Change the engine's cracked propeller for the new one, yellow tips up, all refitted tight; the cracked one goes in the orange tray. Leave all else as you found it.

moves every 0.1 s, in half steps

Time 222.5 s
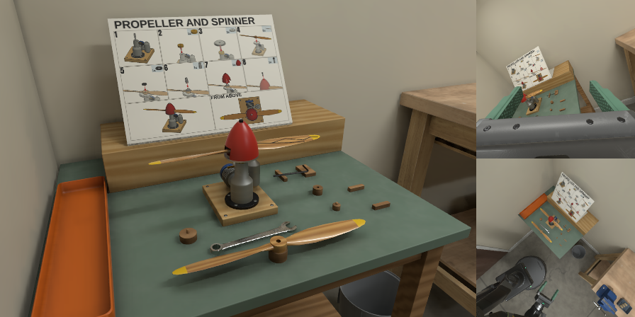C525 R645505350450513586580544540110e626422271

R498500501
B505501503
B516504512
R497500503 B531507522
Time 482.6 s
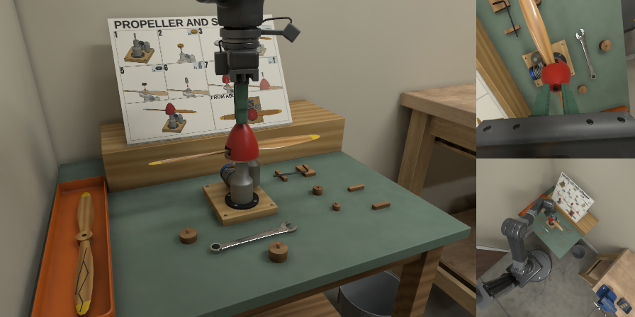C525 R501550402500600500521500402018e547441339

R502498499500388500500
R502498499502388499500
R502500499502388499500
R502498499500388500500
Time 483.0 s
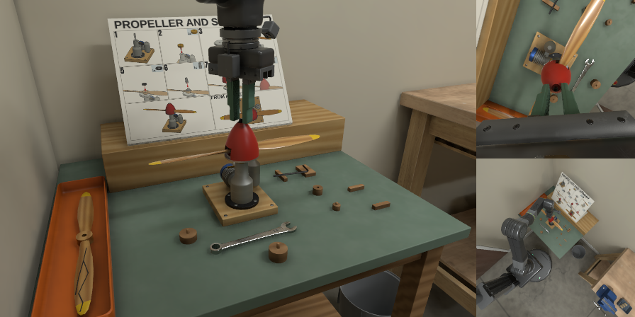C525 R501550403500600500581500441018e547441339

R502498499500388500500
R504498498500388500500
R503498497500388500500
R502498499500396500500
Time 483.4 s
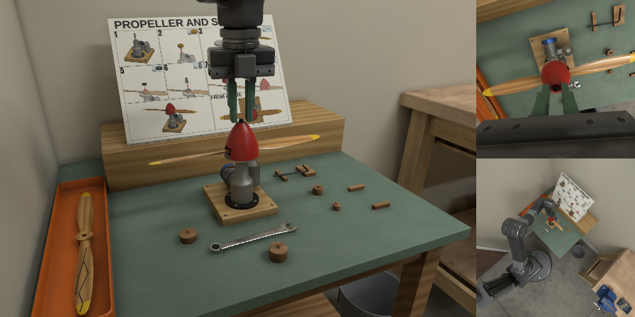C525 R501550403500600500595500531018e547441339

R502498499500434500500
hold
hold
R502500499500500500482
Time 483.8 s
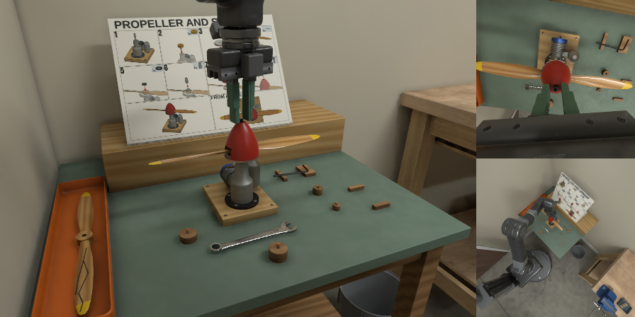C525 R501549403500600500582500557018e547441339

hold
hold
hold
hold
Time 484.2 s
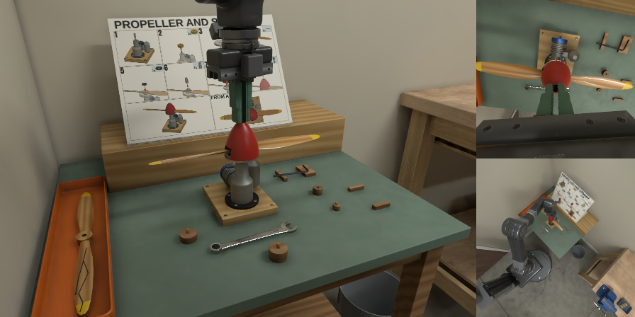C525 R501550403500600500582500557007e547441339

hold
R503498497501508502500
R503498497501546502500
R504498498500588500500
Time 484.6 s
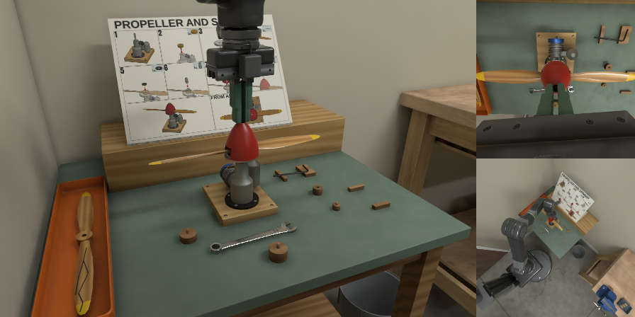C525 R501550403500600500593500537007e547441339

R504498498500608500500
R503498497500612500500
R503498497500612500500
R503498497498612501500
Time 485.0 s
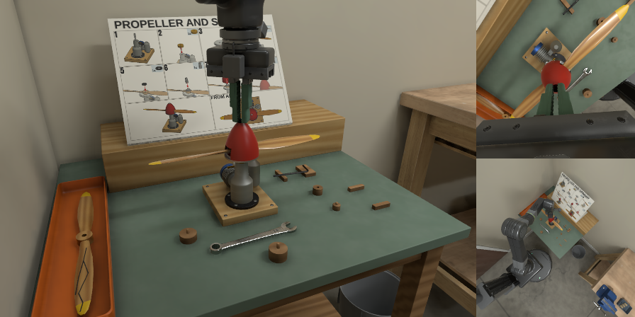C525 R501550403500600501590500456007e547441339

R501498497498612501500
R502498499500612500500
R502498499500612500500
R502498499500612500500
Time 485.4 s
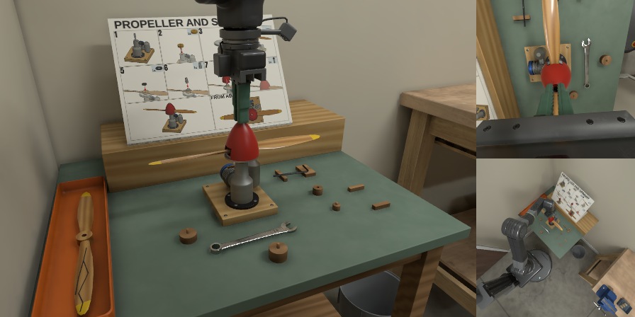C525 R501550403500600500528500404007e547441339

R502498499501612502500
R501498497501612502500
R502498499501612502500
R502498499498610501500
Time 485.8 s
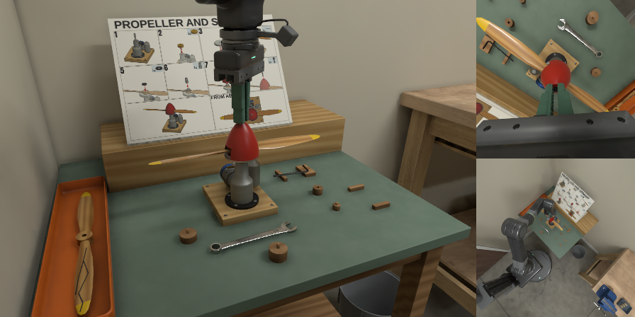C525 R501550403500600501447501415007e547441339

R502498499498612501500
R502498499501612502500
R502498499501612502500
R502498499500612500500
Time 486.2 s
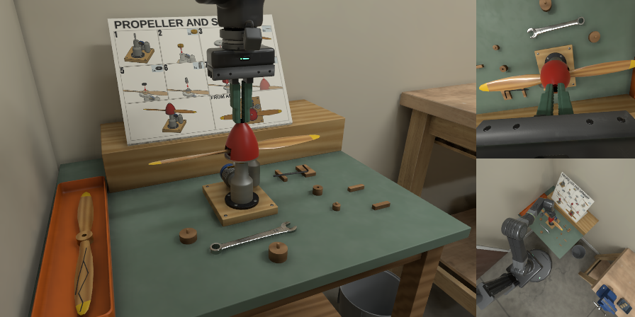C525 R501550403500600500402500482007e547441339

R502498499500612500500
R502498499501612502500
R502498499501612502500
R502498499501612502500
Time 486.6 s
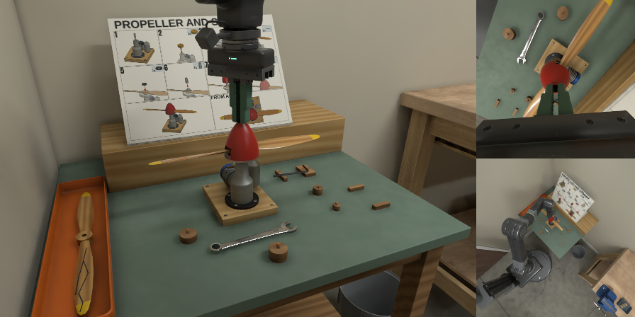C525 R501550403500600500420500560007e547441339

R502498499500612500500
R504498498500612500500
R504498498501610502500
R504498498501610502500
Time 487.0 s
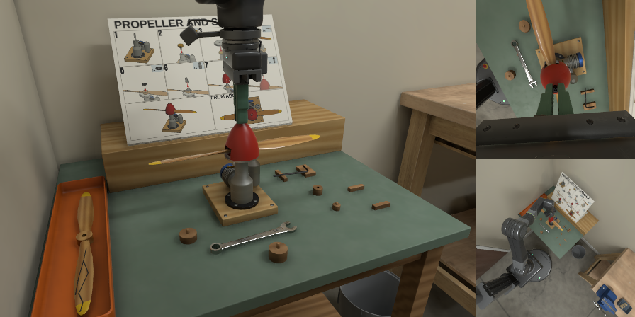C525 R501550403500600500490500600007e547441339

R504498498500612500500
R504498498500606500515
R504498498500566500511
R504498498500524500500
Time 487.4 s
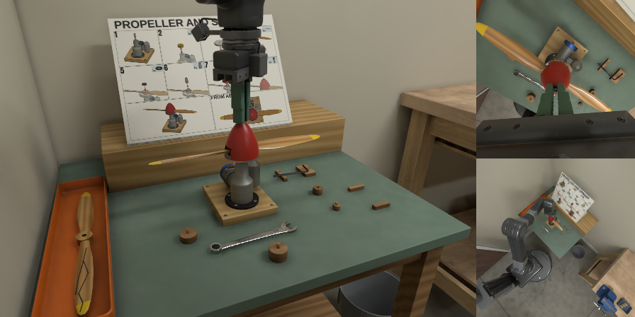C525 R501550403500600500548500588007e547441339

hold
hold
R501498497
hold
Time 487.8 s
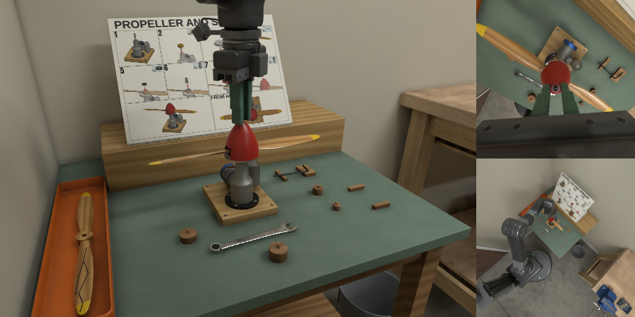C525 R501550402500600500549500587018e547441339

hold
R502498499
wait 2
R502498499500456500500
R502498499500412500500
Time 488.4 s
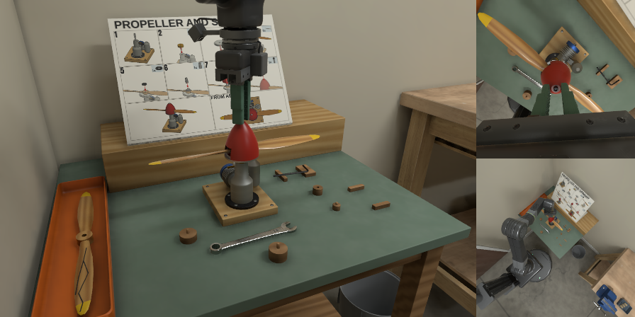C525 R501550403500600500538500592018e547441339

R502498499500394500500
R504498498500392500500
R504498498500392500500
R502498499500392500500
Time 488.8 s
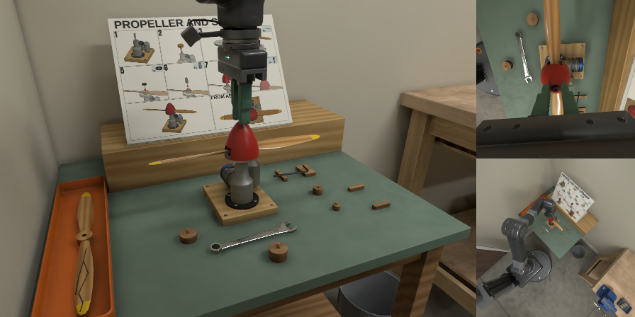C525 R501550403500600500461500592018e547441339

R502498499500394500500
R502500499500394500500
R502498499500392500500
R502498499500392500500
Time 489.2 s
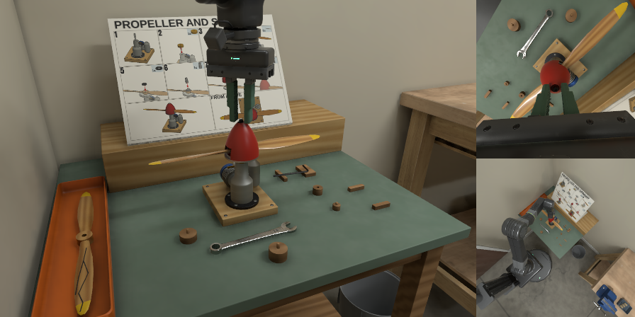C525 R501550403500600500404500526018e547441339

R503498497500394500500
R503498497500394500500
R502498499500392500500
R502498499500392500500
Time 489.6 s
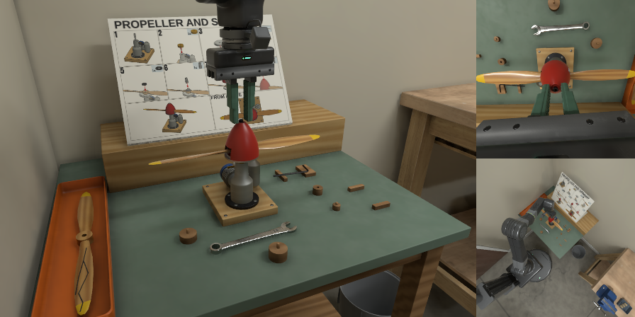C525 R501550403500600500414500449018e547441339

R502500499500394500500
R502498499500394500500
R502498499500392500500
R504498498502392499500
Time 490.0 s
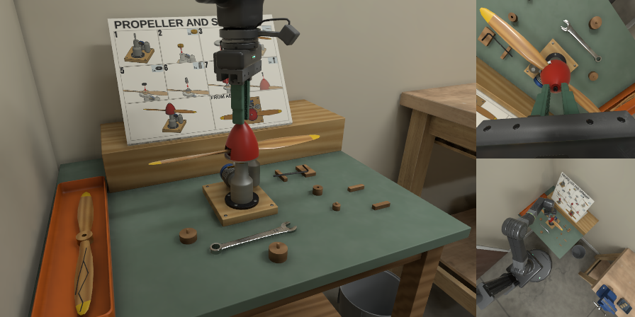C525 R501550403500600500466500406018e547441339

R504498498502394499500
R501498497500394500500
R502498499500392500500
R502500499500392500500
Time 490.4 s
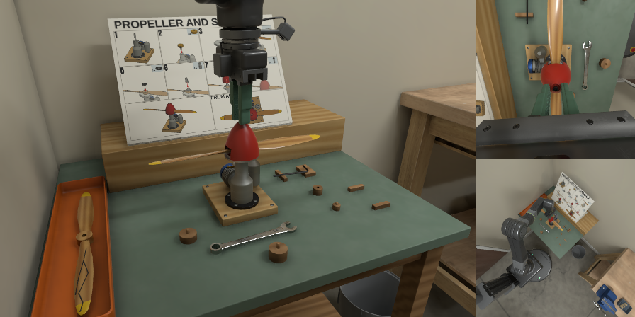C525 R501550403500600500544500410018e547441339

R504498498500394500500
R502498499500394500500
R502498499500392500500
R502498499500392500500
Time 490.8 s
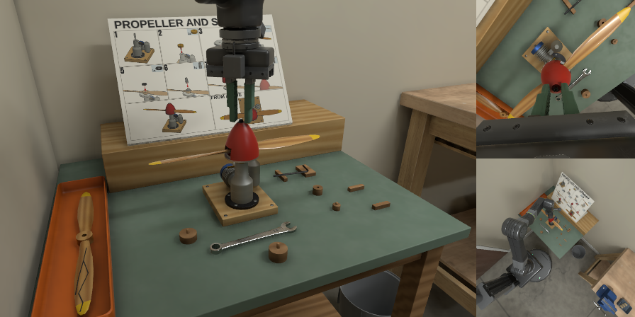C525 R501550403500600500595500469018e547441339

R504498498500392500500
R504498498500400500500
R502498499500438500500
R502498499501478502500
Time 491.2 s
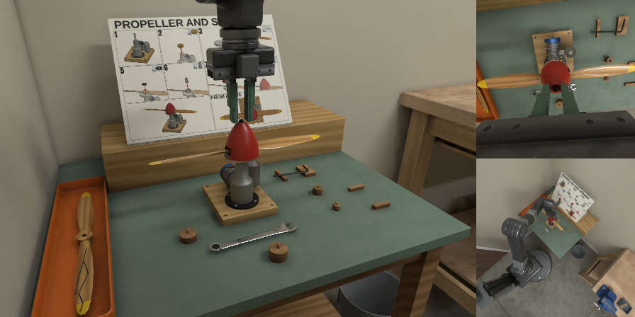C525 R501550403500600500594500535018e547441339

hold
R501498497500500500482
R501500497
hold
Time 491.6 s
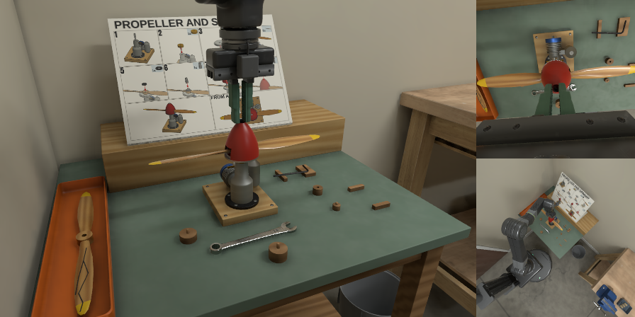C525 R501550403500600500593500536007e547441339

hold
R502498499500508500500
R502498499500544500500
R502498499500584500500
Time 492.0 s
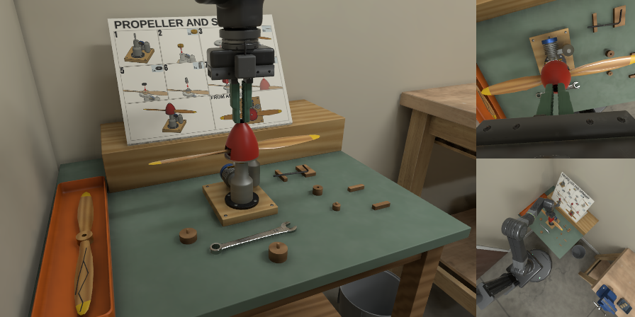C525 R501550403500600500597500523007e547441339

R502498499501604502500
R502498499501606502500
R502498499500606500500
R502498499500608500500
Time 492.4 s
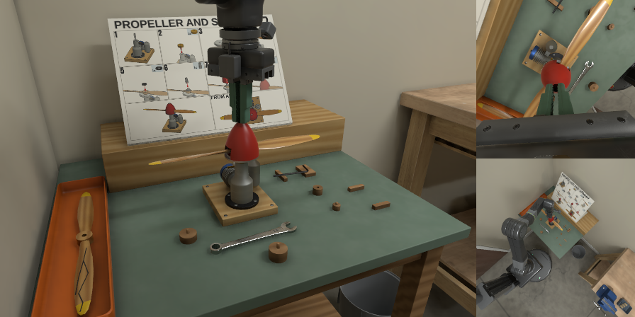C525 R501550403500600500580500439007e547441339

R504498498500608500500
R504498498500608500500
R504498498500608500500
R504498498500606500500
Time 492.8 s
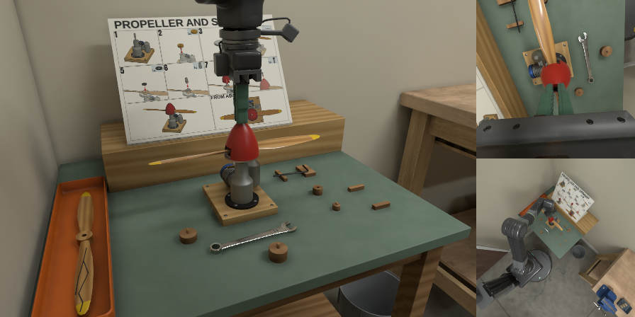C525 R501550403500600500512500401007e547441339

R504498498500606500500
R504498498500608500500
R504498498501608502500
R502498499501608502500
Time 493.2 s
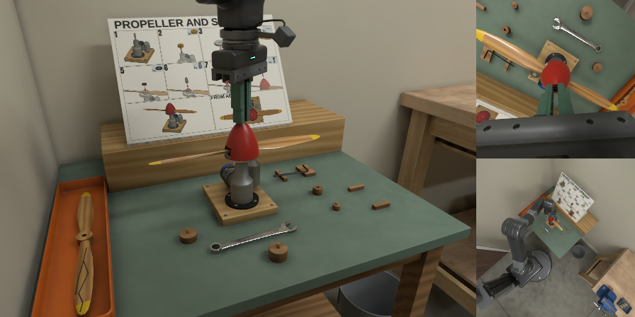C525 R502550403500600501437500422007e547441339

R502498499500608500500
R502498499500606500500
R502498499500606500500
R502498499501608502500
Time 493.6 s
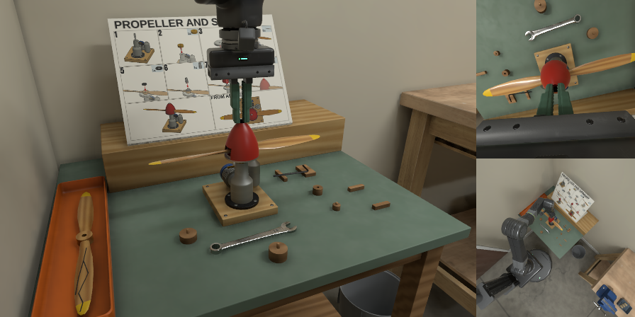C525 R501550403501600500400501490007e546441339

R502498499501608502500
R502498499501608502500
R502498499500608500500
R504498498500608500500
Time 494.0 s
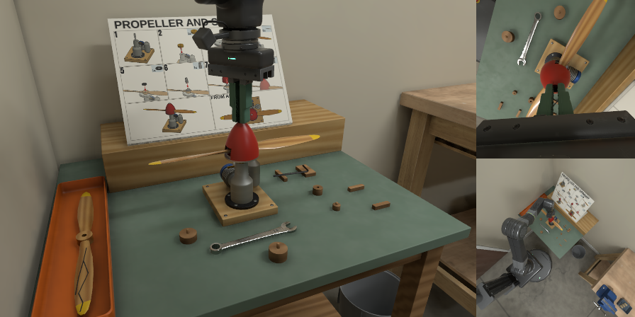C525 R501550403501600500424500565007e546441339

R504498498501608502500
R502498499501608502500
R502498499500608500500
R501498497500608500500
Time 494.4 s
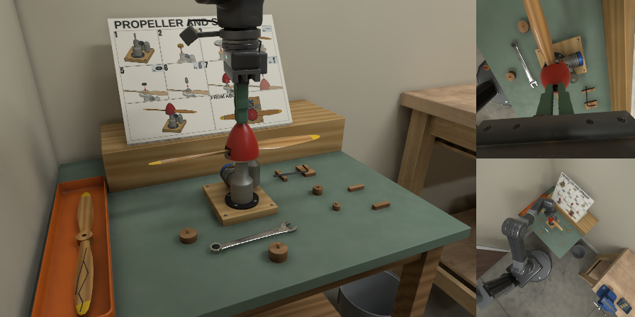C525 R501550403501600500493500600007e547441339

R501498497501606502500
R502498499501600502514
R504498498500564500511
hold
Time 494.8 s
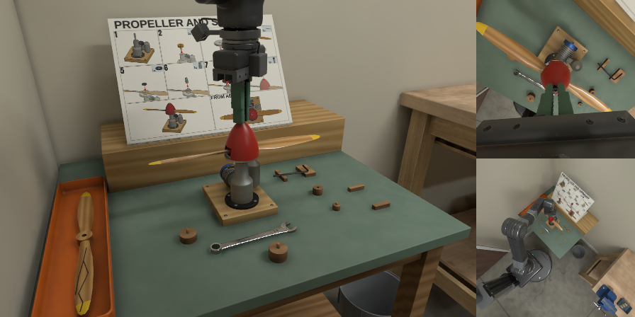C525 R501550403500600500548500588007e547441339

R504498498500504500500
hold
hold
hold
hold
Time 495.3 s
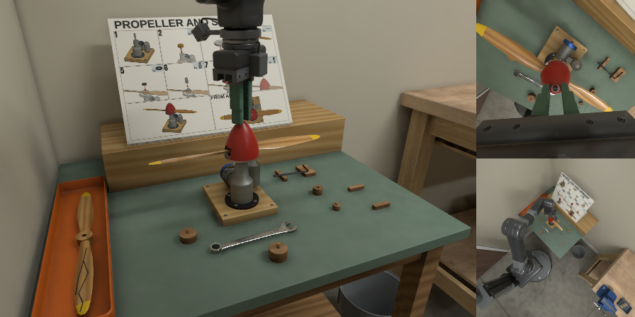C525 R502550403500600500549500587018e547441339

R503482503500490500500
R507466506500474500503
R513472514500444500500
R517490521500414500500
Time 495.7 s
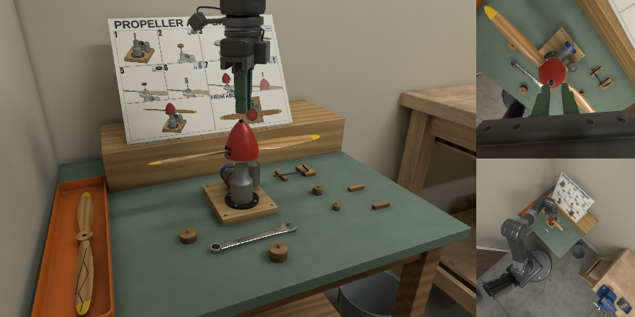C525 R503545405500600500521500598018e548440339

R519502525500396500500
R522502526500392500500
R522500526500392500500
R522502526500392500500
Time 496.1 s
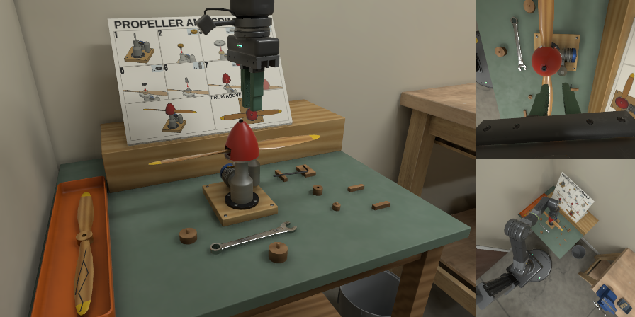C525 R507546411500600500445500583021e549441342

R522504526500392500500
R522504526500392500500
R521502528500394500500
R520502526500392500500
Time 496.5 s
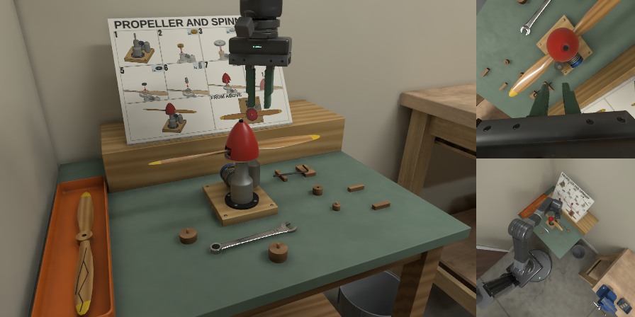C525 R511547417500600500402500519021e550442346

R522502526500392500500
R522502526502392499500
R522502526502392499500
R522502526500392500500
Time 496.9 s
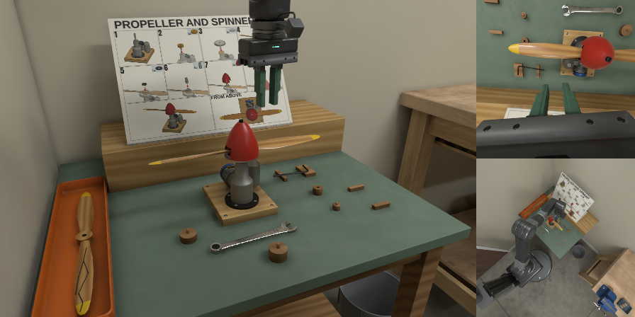C525 R516548423500600500418500442021e551444349

R519504525500392500500
R519506525500394500500
R518506523502394499500
R517508521502392499500
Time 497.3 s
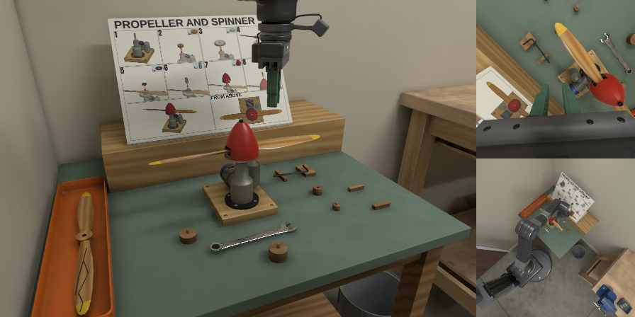C525 R519549428500600500484500401021e552446353

R517508519500392500500
R517510519500392500500
R516512517502392499500
R516518517502402499500
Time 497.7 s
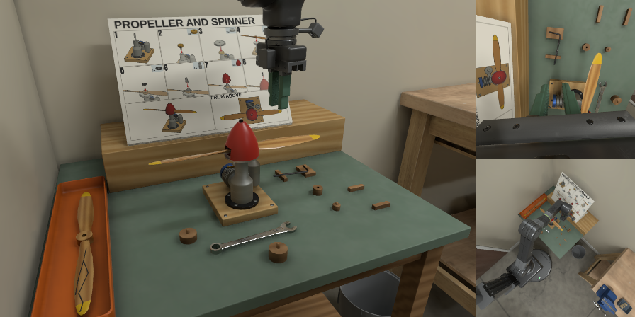C525 R522552432500600500552500415021e553448356

R523540525
R530566531500502500500
R530596524500546500500
R525614513500570500500
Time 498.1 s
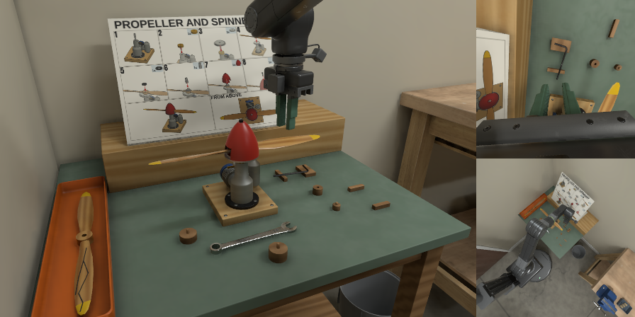C525 R528569438500600500553500415021e552455364

R520618500501566502500
R517608493503550501500
R512582488502526499500
R507556486500508500500
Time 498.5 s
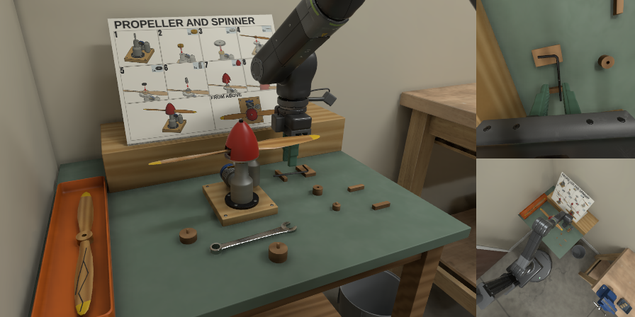C525 R531590437500600500525500403021e549465372

R504526490
hold
hold
R500498500
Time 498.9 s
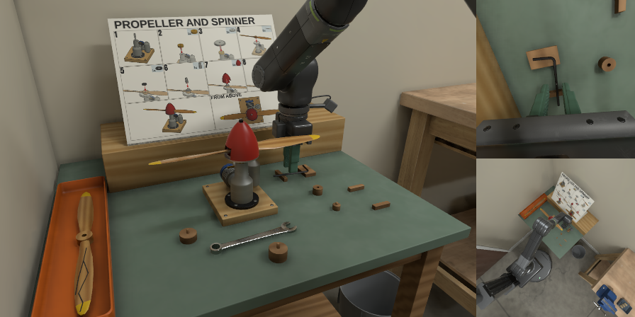C525 R531592436500600500525500403021e549466373

hold
hold
R501512497
R500524496
R500526494
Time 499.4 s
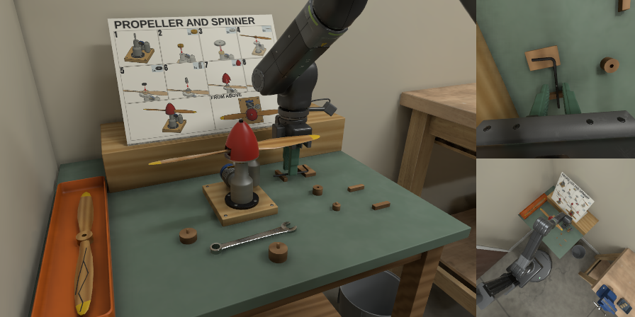C525 R531594436500600500525500403021e548468374

R500520496
R501510497
hold
hold
R502498499500500500479
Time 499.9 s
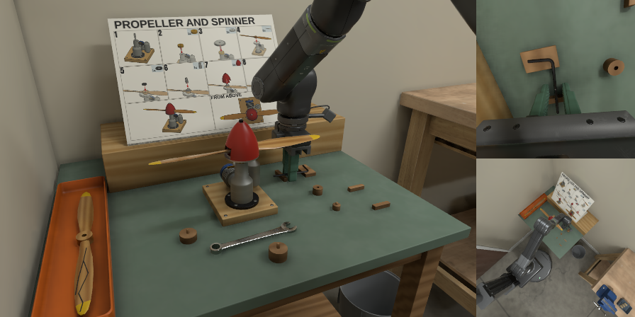C525 R531598435500600500525500403021e547470375

hold
hold
hold
R500494500
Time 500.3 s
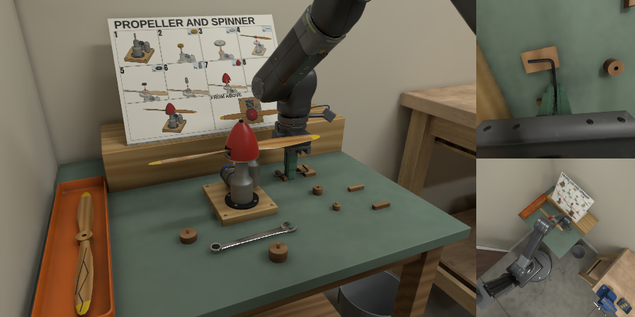C525 R531598435500600500525500403003e547470375

R501478502
R499458503
R498450505
R497458503
